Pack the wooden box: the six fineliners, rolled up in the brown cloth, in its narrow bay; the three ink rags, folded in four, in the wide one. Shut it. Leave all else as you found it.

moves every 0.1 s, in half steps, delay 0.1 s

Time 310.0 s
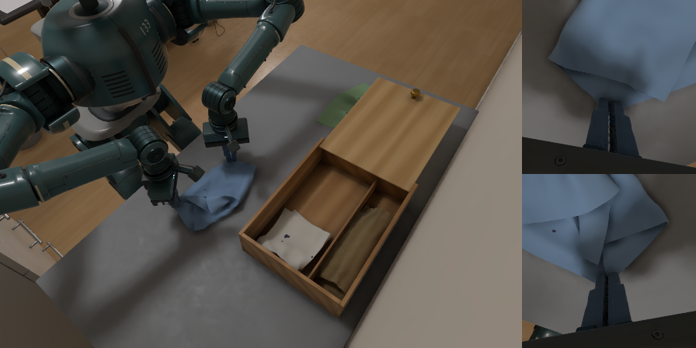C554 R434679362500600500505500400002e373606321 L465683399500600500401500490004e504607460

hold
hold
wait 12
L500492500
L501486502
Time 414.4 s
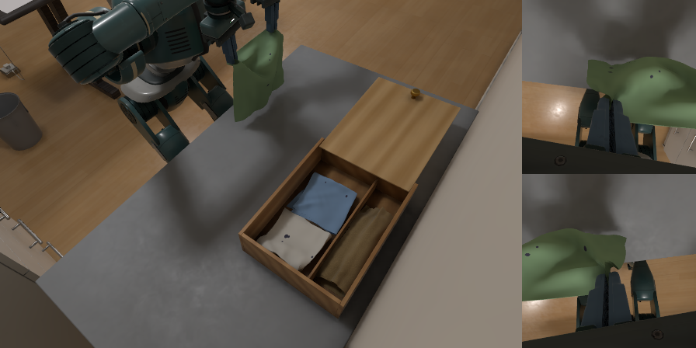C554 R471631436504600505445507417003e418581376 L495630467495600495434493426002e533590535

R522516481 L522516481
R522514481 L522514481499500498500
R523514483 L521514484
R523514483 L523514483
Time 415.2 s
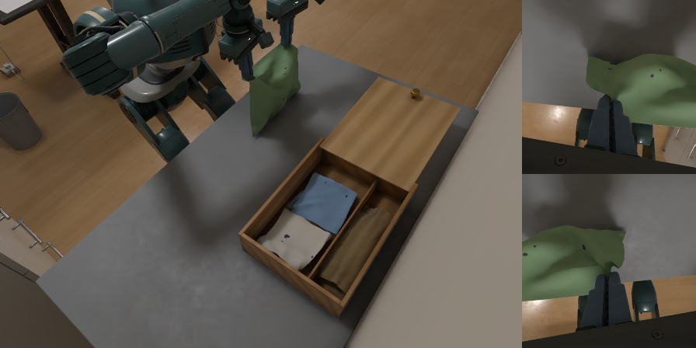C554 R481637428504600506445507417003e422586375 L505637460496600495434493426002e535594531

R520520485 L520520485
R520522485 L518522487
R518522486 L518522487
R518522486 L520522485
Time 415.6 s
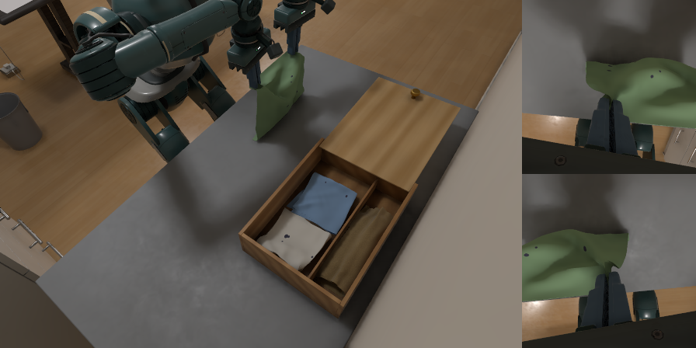C554 R485642425504600506445507417003e424589374 L509641456496600495434493426002e536597530

R518522486 L518522486
R518522486 L518522487
R518522486500502500500 L518522487
R518522486 L520522485
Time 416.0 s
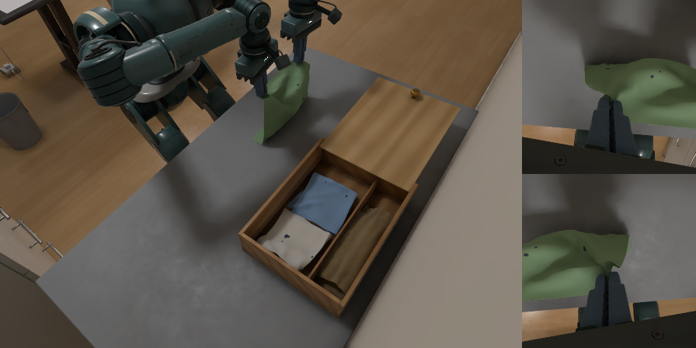C554 R489647422504600506445507417003e426592374 L513646453496600495434493426002e537599528

R520522485e507506501 L520522485
R520522485 L518522487
R518522486 L518522487e500504491
R518522486 L518522487
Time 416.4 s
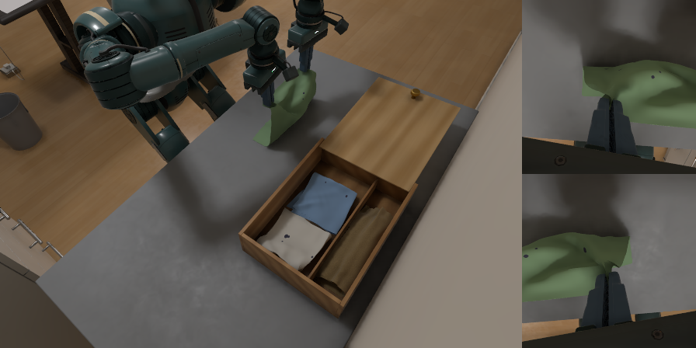C554 R493651419504600506445507417003e427594374 L517651450496600495434493426002e538602526

R518522486 L518522486
R518522486 L518522486
R518522486 L518522487
R517522484 L518522487
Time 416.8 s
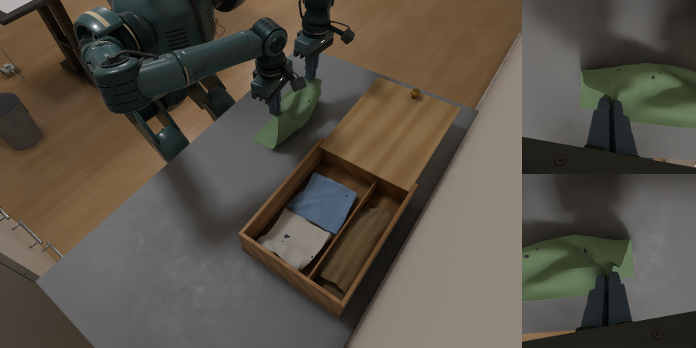C554 R497656416504600506445507417003e430597374 L521655447496600494434493426002e538603524

R518522486 L520522487
R518524486 L518522486
R516522486 L517520488502500499500
R512516488 L513516490
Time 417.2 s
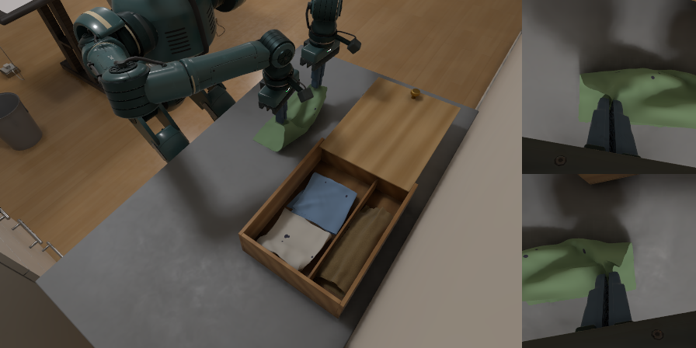C554 R501661413504600506445507417003e432600374 L525660444495600494434493426002e538606521

R509512491 L510512493
R507508495 L509508496
R503504497 L505504498
hold
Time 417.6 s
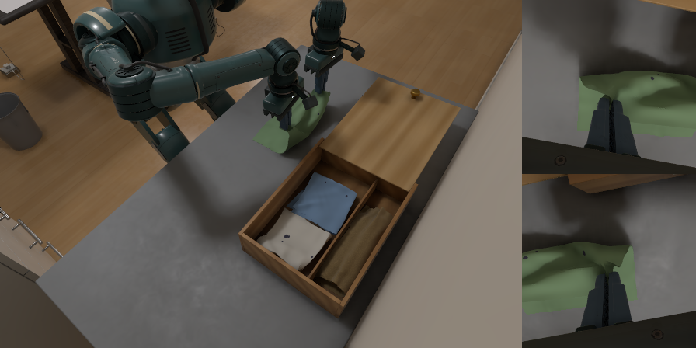C554 R503664411504600506445507417003e433602375 L528663442496600495434493425002e538607520

hold
hold
R497498503500498500500 L495500504
R492498508 L489500509500498500500
R486498513500498500500 L484500514
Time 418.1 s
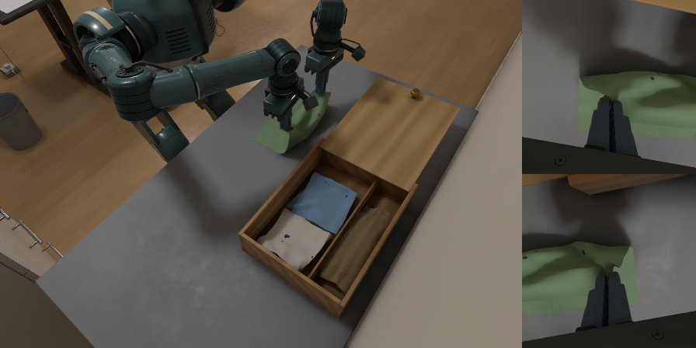C554 R503664411504600506445507417003e433602374 L527663442496600495434493425002e538607520

R483500516500496500500 L481500517499498498500
R481504517 L479502518499496498500
R481506517498496501500 L479506516
R483510516 L479510516501498502500
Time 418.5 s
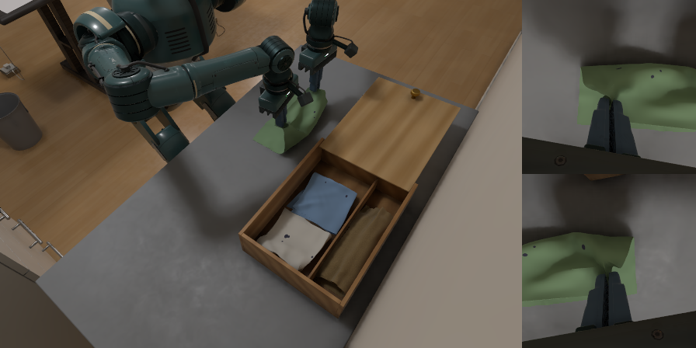C554 R500664414504600506447507416003e432601374 L523663446497600494435493424002e539607523

R485514515500498500500 L481512517501498502500
R484516514500498500500 L480514515500498500500
R484516514 L480516515500498500500
R486518513500498500500 L482518514
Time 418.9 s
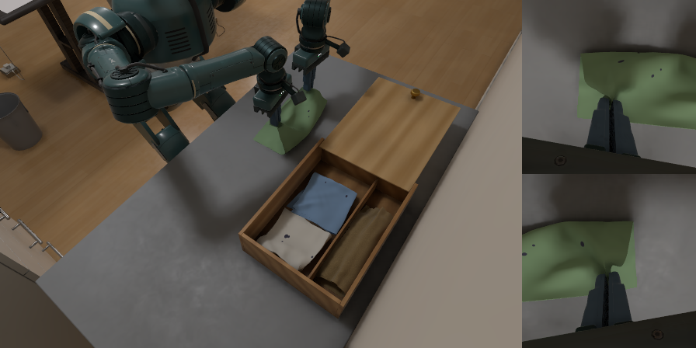C554 R496667417504600505448507415003e431602373 L519666449496600494437493423002e539608525

R485518511 L482518514500498500500
R487520510500498500500 L483520512
R489522509 L485520511
R491522509 L487522510e501502506
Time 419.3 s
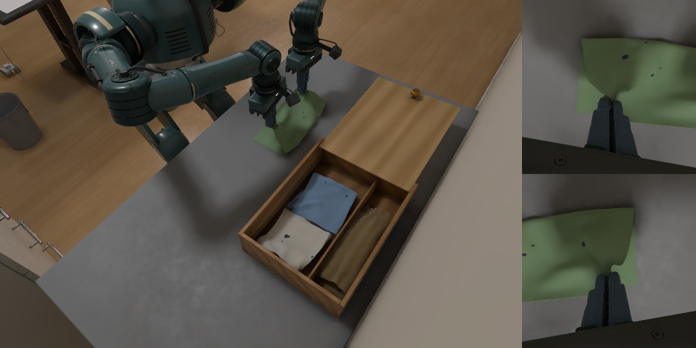C554 R493671420504600505449507414003e431603373 L515670452497600494438493422002e539610527

R491522509500498500500e503504501 L489524509500498500500
R491522509 L489524509
R491522509 L489524509
R490522507 L491522509
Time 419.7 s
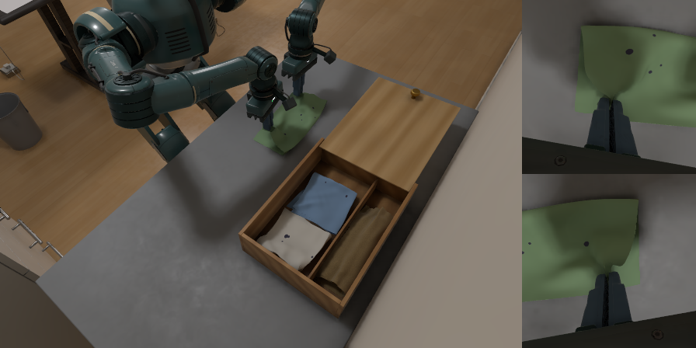C554 R491676422504600505450507413003e431605372 L513675454497600494438493422002e539611528

R493518505 L490518507
R495512504 L493514505500498500500
R495508504500498500500 L497510503
R498504501
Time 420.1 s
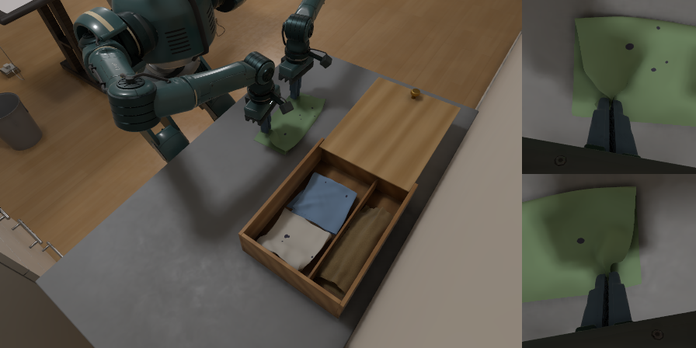C554 R489680423504600506450507413003e431606372 L511679456497600494439493421002e540613528

R500502500 L498502501
hold
R500500500
hold
R500500500500500500529 L500500500500500500529
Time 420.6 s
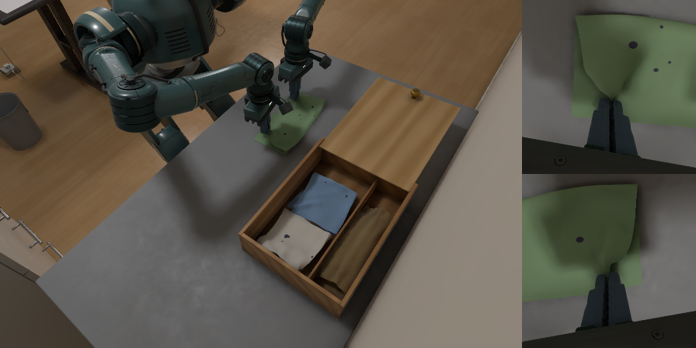C554 R489680423504600506451507413003e431607372 L511680456497600494439493421002e540613528

R498498496 L502498504
R495498493 L502498505
R494496492 L506496508
R494496492 L509496509
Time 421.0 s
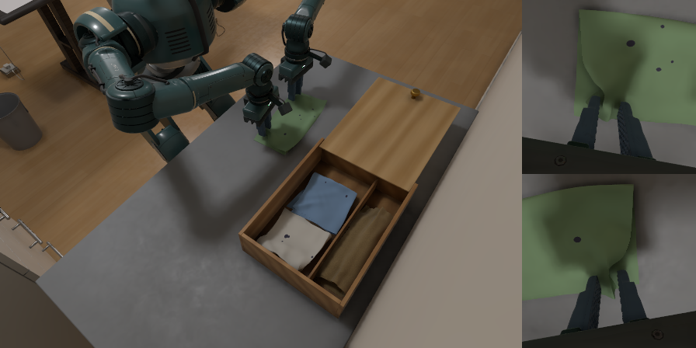C554 R489680423504600506451507413026e430607372 L511680457497600494439493421026e540613529

R494496492 L507496510
R494498492 L505498507
L504498505
hold
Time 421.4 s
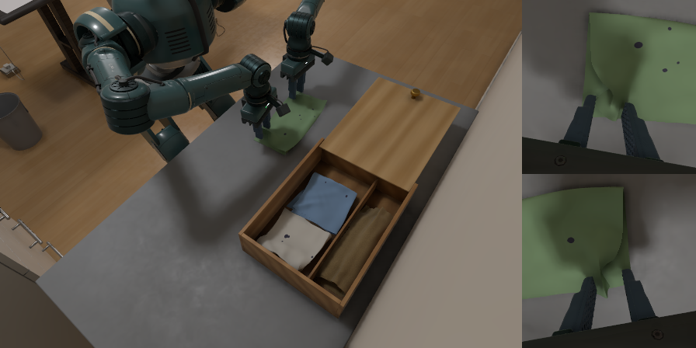C554 R487679421504600506451507413032e428606371 L512679458497600494439493421031e540613531

hold
hold
R500488500500500500497 L501486502
R500474500 L505470507
R505462502 L515456513
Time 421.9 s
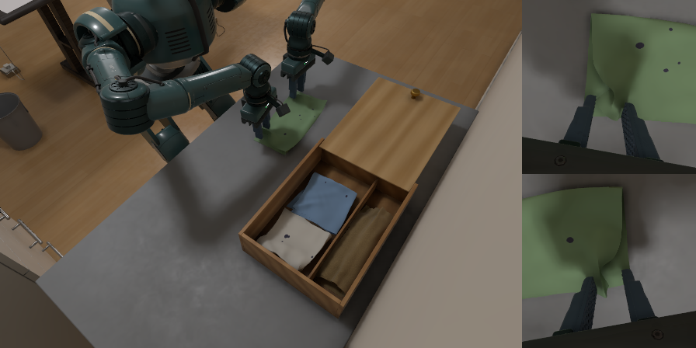C554 R487678421504600506451507413028e428606371 L513678459497600494439493421031e540613532

R511458506499502503500 L522452521502500499500
R525466513495504504500 L536458532505498498500
R539478518493506505500 L548468540507498497500
R547488523493508505500 L555474541507498497500
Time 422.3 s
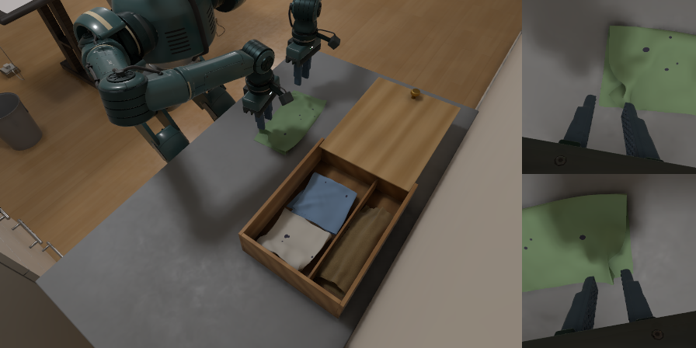C554 R490671422502600504450505414029e430602373 L517668463498600496439495421031e539609538

R550494524495508502500 L556476538505498498500
R551500526 L556474537504496498500e489490535
R549504526497504499500 L557476534502496499500
R544506524 L552478529502496499500
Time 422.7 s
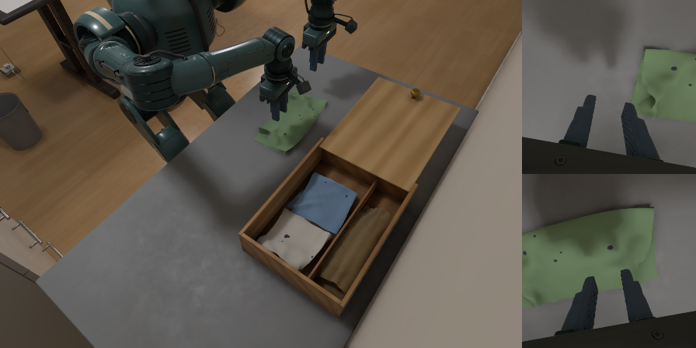C554 R501669427500600500446500416029e441601381 L530663472499600499441499419031e537608547

R538504521499502498500 L544482524
R528504514499502498500 L532486519500498500500
R520502511499502498500 L524490514
R511502506
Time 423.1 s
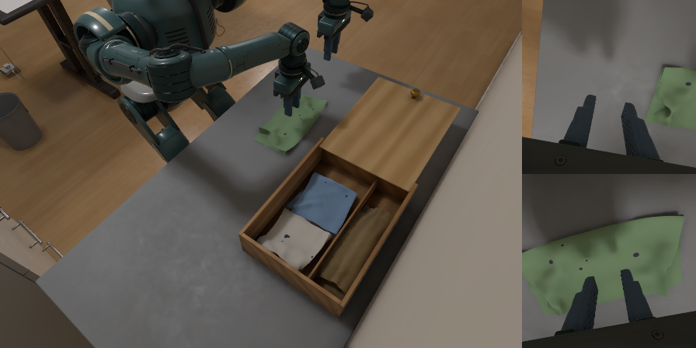C554 R509670432501600499444500417029e448603387 L539658477499600500443499418031e535608552

L504498500
hold
L500500500
hold
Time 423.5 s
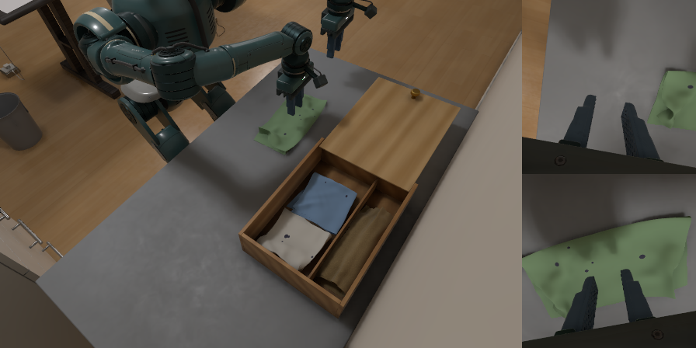C554 R510670433501600499443500418029e449603388 L541658478499600500443500418031e535608553

R500506500
R500516500
R501522502
R502524504500498500500
R502526504e507506506
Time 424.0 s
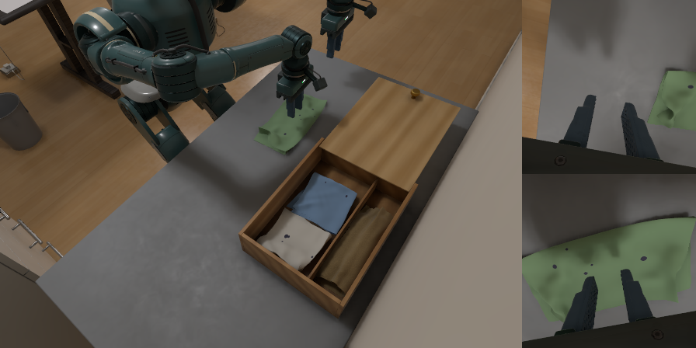C554 R510673433501600499443500418029e450604388 L541658478499600500443500418031e535608553

R501526502500498500500
R501526502
R502526504500498500500
R502520504
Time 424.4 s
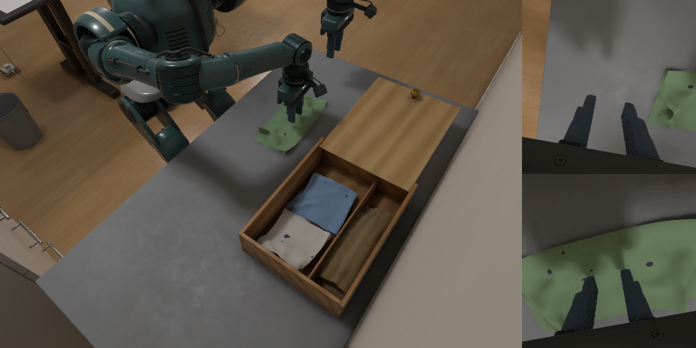C554 R510678433501600499445500417029e451606389 L541658478499600500443500418031e535608553

R501516502
hold
hold
hold
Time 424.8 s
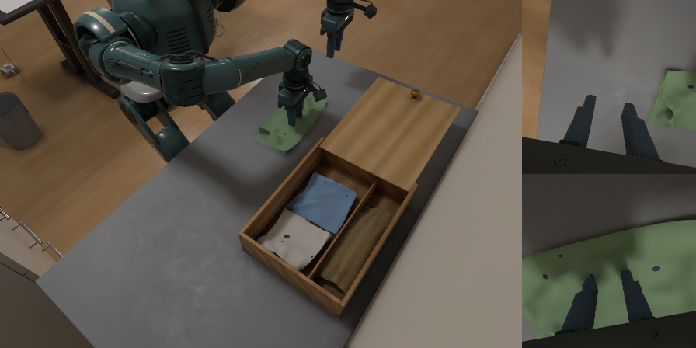C554 R511682434501600499445500416029e452608390 L541658478499600500443500418031e535608553

R500502500
R500506500
R500510500
R500510500
R500510500
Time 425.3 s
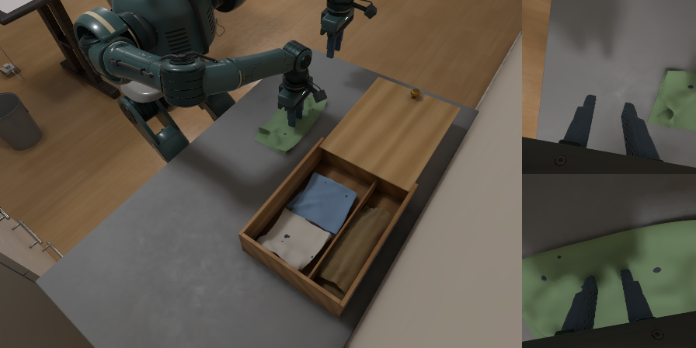C554 R511683434501600499445500416029e452609390 L541658478499600500443500418031e535608553

R500510500
R500512500
hold
R499510498
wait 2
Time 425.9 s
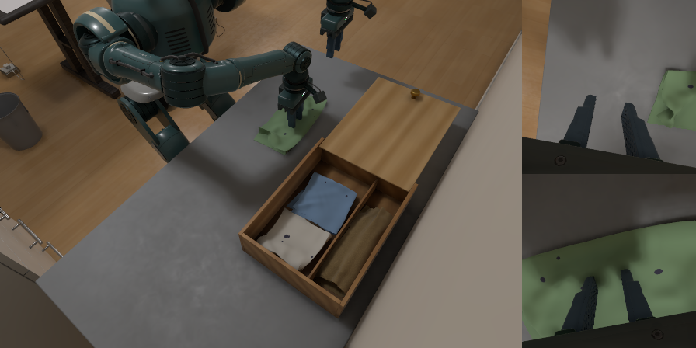C554 R511684434501600499445500416029e452609390 L541658478500600500443500418031e535608553

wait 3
R500510500500500500490
R500508500500500500490
R499510498500500500490
R499510498500500500490
R497510499500500500491
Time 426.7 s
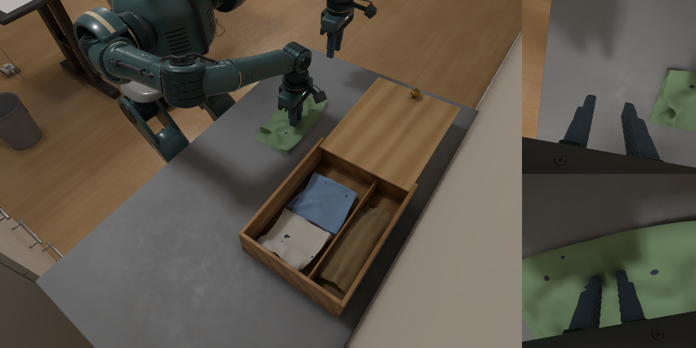C554 R511684434502600499445500416015e452609389 L541658478500600500443500418031e535608553

R497510499499500503495
R497510499499500503495
hold
hold
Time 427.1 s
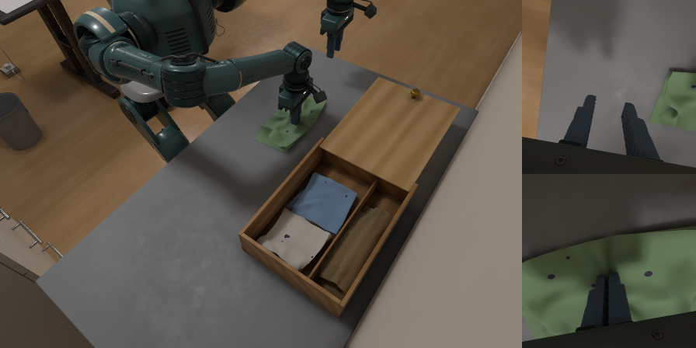C554 R511684434502600499445500416003e452609390 L541658478500600500443500418031e535608553

hold
hold
hold
hold
hold
hold
hold
hold
R497512499
hold
R497510499
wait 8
R497512499
hold
R497510499
hold
hold
hold
hold
hold
hold
hold
R497512499
hold
R497510499
hold
hold
hold
hold
hold
hold
R497512499
hold
R497510499
hold
hold
hold
hold
hold
hold
R497512499
hold
R497510499
hold
hold
hold
R500500500500500500500
hold
hold
hold
hold
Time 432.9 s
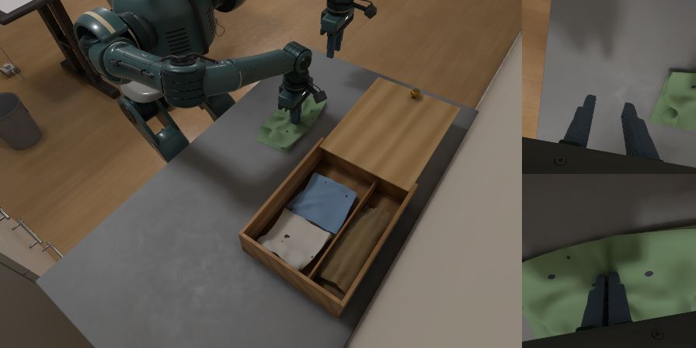C554 R511683434502600499445500416002e452609390 L541658478499600500443500418031e535608553

R500502500500500500522
hold
hold
hold
hold
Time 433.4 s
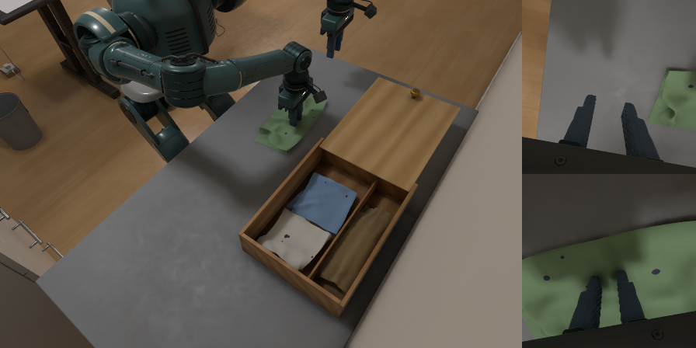C554 R511684434502600499445500416023e452609390 L541658478499600500443500418031e535608553

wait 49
R499496498
R497494499
hold
R500498500
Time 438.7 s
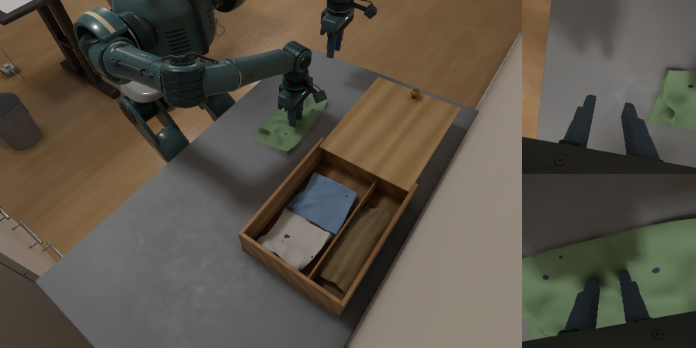C554 R511683434502600499445500416024e452609389 L541658478499600500443500418031e535608553

hold
hold
R504498498500500500509
R505498498
R507500497
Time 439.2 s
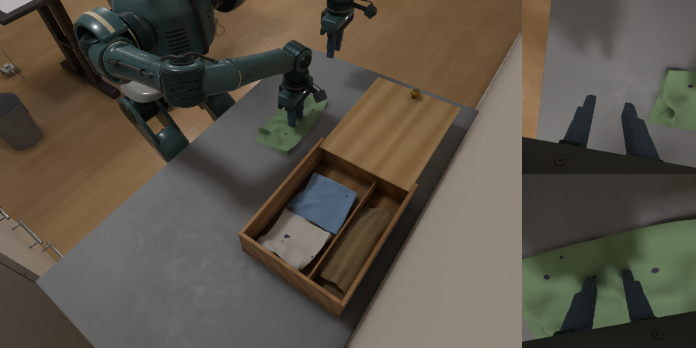C554 R511682433502600499445500416033e452609389 L541658478499600500443500418031e535608553

R507500495
hold
hold
hold
R500504500
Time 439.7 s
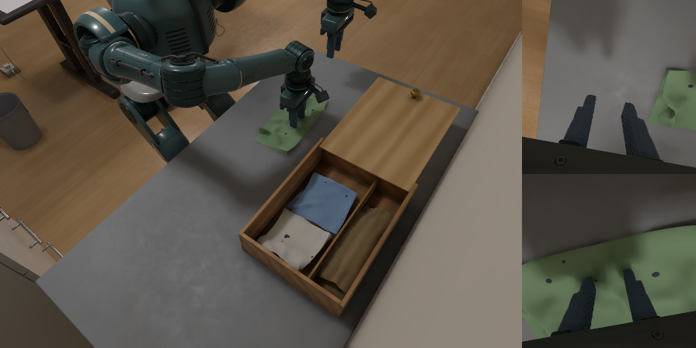C554 R512682433502600499445500416033e452609390 L541658478499600500443500418031e535608553

R500508500
R500512500
R500514500
R500516500500500500497
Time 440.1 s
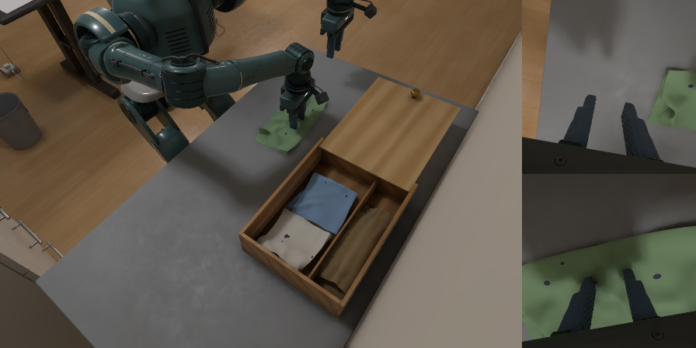C554 R512684433502600499445500416034e452609390 L541658478499600500443500418031e535608553

R500518500501500502509
R500518500501500502490
hold
R500516500500500500506
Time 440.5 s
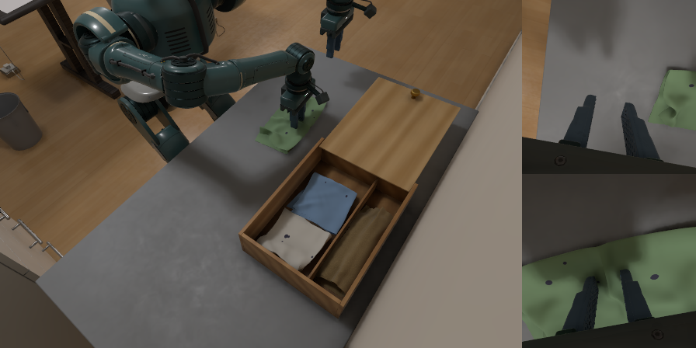C554 R512684433501600499445500417024e452610390 L541658478500600500443500418031e535608553

hold
hold
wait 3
R497514499500498500490
R497516499500498500490
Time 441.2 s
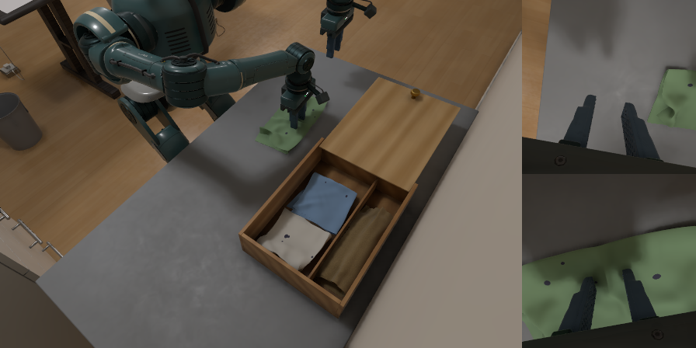C554 R513684433502600499445500417033e452610390 L541658478500600500443500418031e535608553

R497516499500500500490
R497516499501500502490
R497516499501500502490
R500514500500500500492
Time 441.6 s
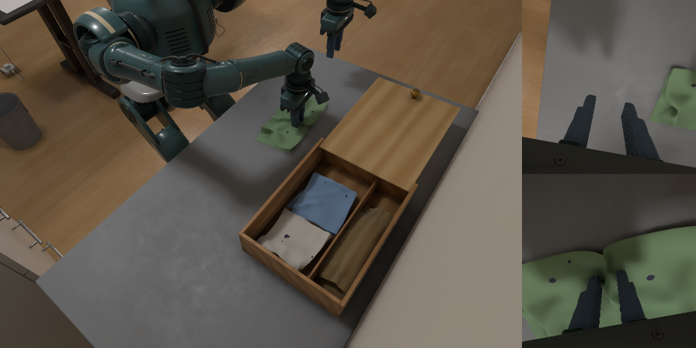C554 R512684433502600499445500416015e452610390 L541658478500600500443500418031e535608553

R500516500500500500493
hold
R497516499
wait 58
R500502500
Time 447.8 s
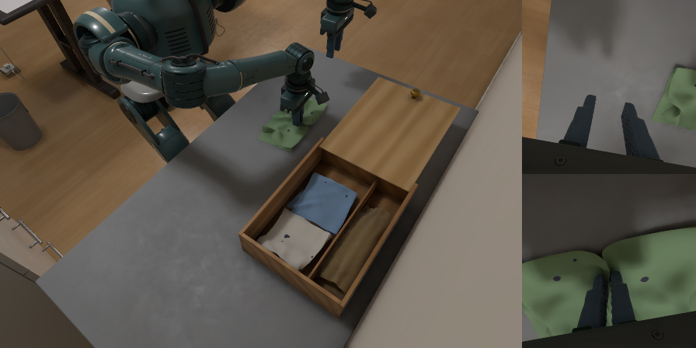C554 R512684433502600499445501416007e452610390 L541658478500600500443500418031e535608553

hold
R500496500500500500495
R497488499
R500482500
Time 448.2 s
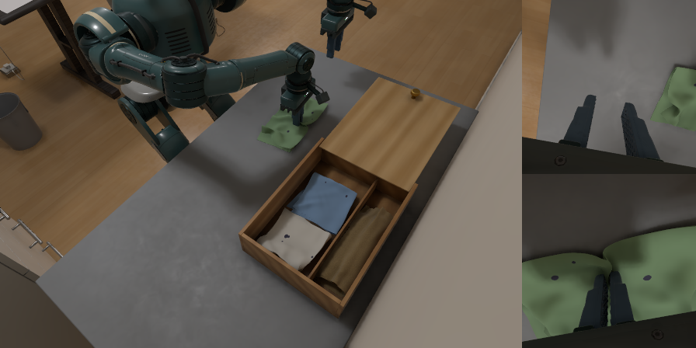C554 R512683433501600499445500416003e452610390 L541658478499600500443500418031e535608553

R500480500
R500478500
R500480500
R500484500
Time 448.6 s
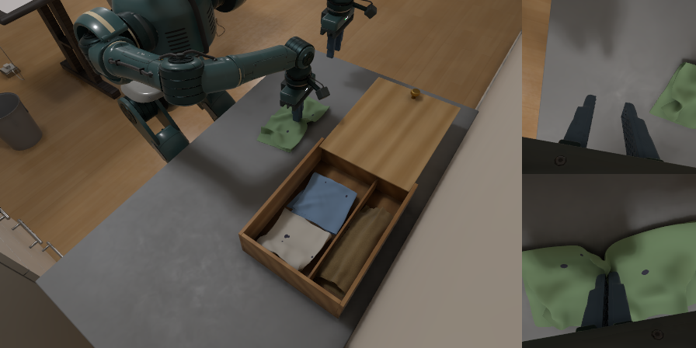C554 R512679433502600499445500416002e451607390 L541658478499600500443500418031e535608553

R500488500
hold
R500498500
hold
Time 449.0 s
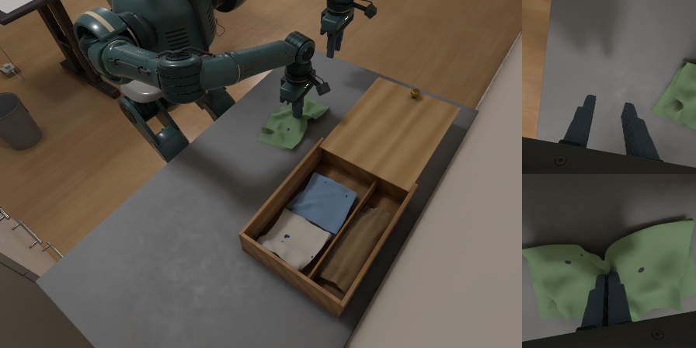C554 R512676433502600499445500416002e451606390 L541658478499600500443500418031e535608553

hold
R500506500
R500514500
R500520500
R502522499
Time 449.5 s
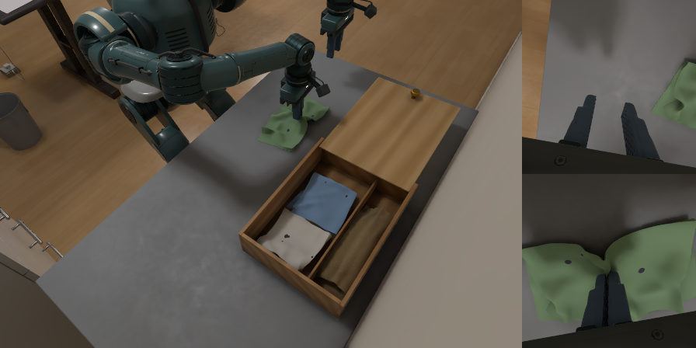C554 R512678433501600499445500416002e451607390 L541658478499600500443500418031e535608553

R502522499
R500520500
R500518500
R500514500
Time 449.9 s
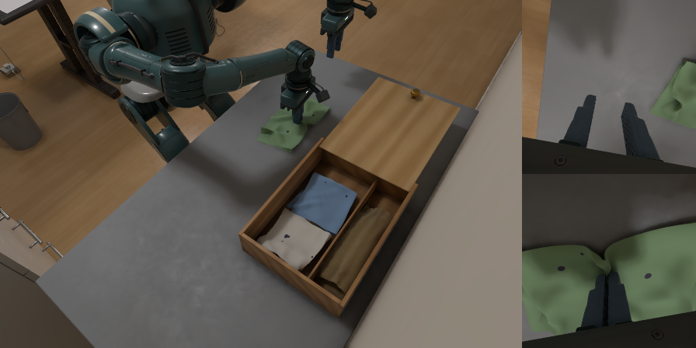C554 R512682433502600499445500416002e452609390 L541658478499600500443500418031e535608553

R500508500
hold
hold
R500502500500500500530
hold
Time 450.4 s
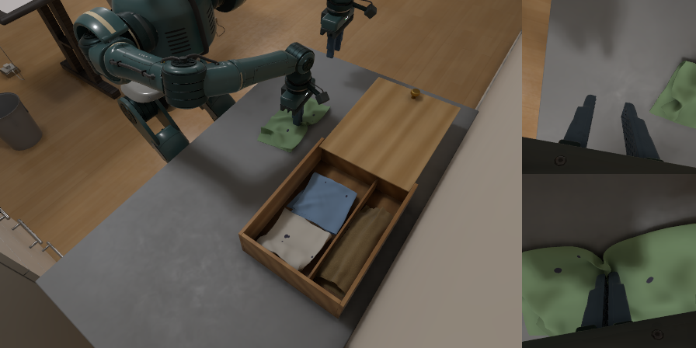C554 R512683433502600499445500416002e452610390 L541658478499600500443500418031e535608553

hold
hold
hold
hold
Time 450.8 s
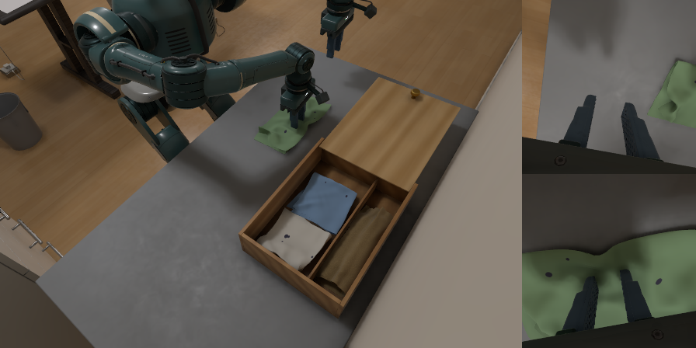C554 R512684433502600499445500416031e452610390 L541658478499600500443500418031e535608553

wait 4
R500494500
R497486503
R492480506
R486480508
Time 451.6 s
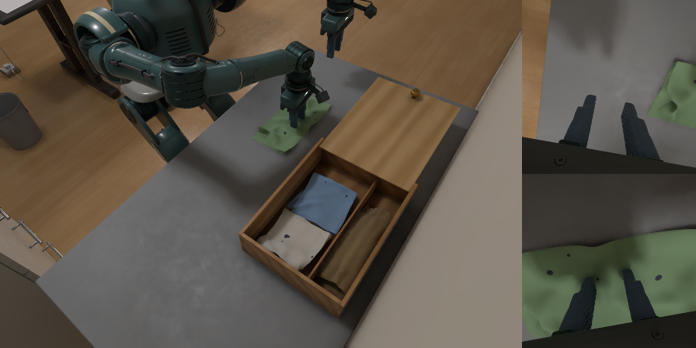C554 R512682433502600499445500416032e452609390 L541658478499600500443500418031e535608553

R486486508
R488490507
R493496505
hold
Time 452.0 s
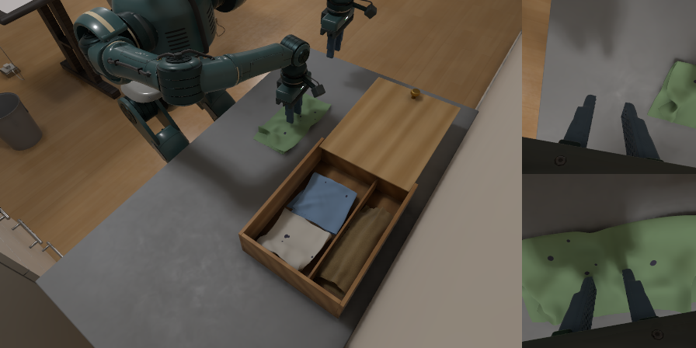C554 R509679435502600499445500416032e451607389 L541658478499600500443500418031e535608553

hold
hold
R499506503500504500508
R498512505500508500500
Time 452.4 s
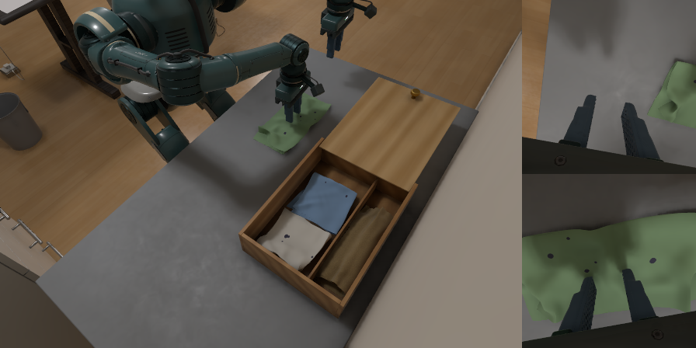C554 R509679435502600499445500417033e451607389 L541658478499600500443500418031e535608553

R498516505500508500500
R500516504498508501500
R499510503
hold
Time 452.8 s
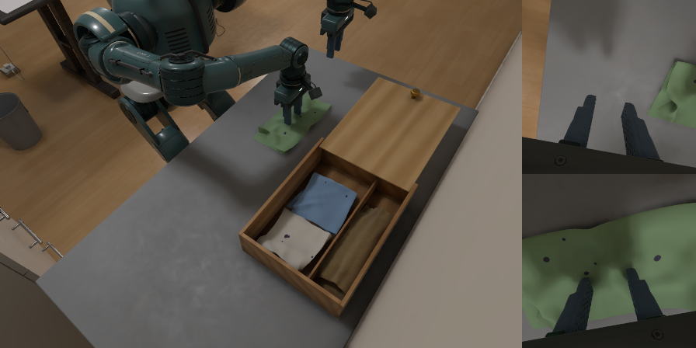C554 R509682436501600498440499420040e452608390 L541658478499600500443500418031e535608553

hold
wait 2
R502506499
R502512499
R500514500
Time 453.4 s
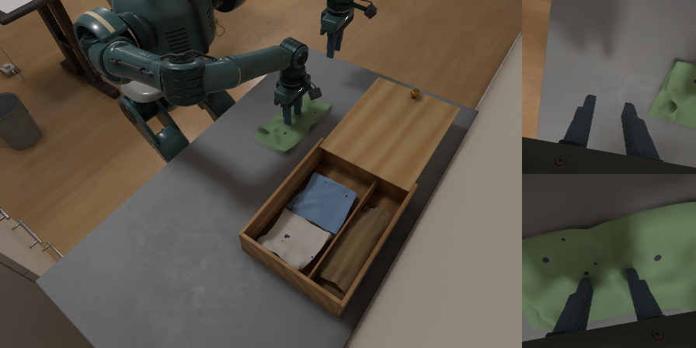C554 R509683436501600498440499420040e452608390 L541658478499600500443500418031e535608553

R500514500
R500516500
R500516500501500502500
hold
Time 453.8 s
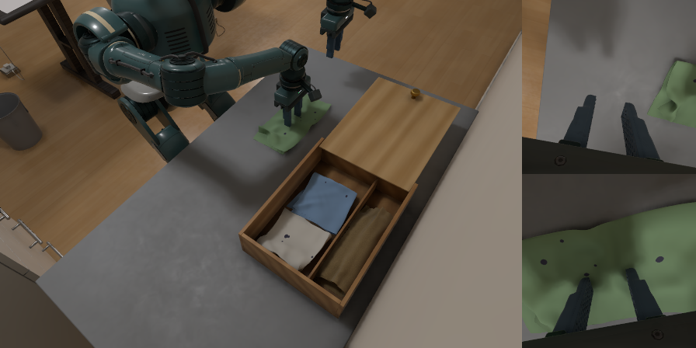C554 R509684436502600499440500420040e452609390 L541658478500600500443500418031e535608553

hold
R499514498
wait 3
R500514500
hold
hold
R500514500500500500490
R500514500500500500490
